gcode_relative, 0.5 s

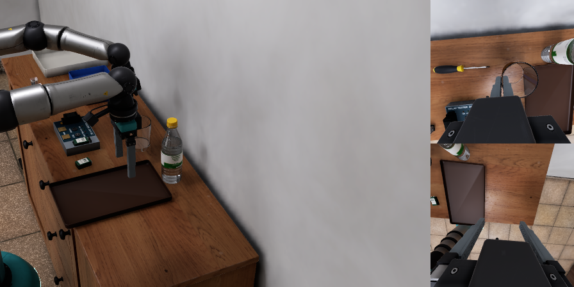R 390 -395 259, 0 0 -100, 0 -100 0, 80. L 550 -14 126, 17 -5 -98, 0 -100 5, 4. Camera 20 -1542 1160, 39 72 -57, 89 -45 5

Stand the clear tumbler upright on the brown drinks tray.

T2 G91 G1 X-79.6 Y-80.0 Z0.0 A0.0 B0.0 C0.0 S0.0
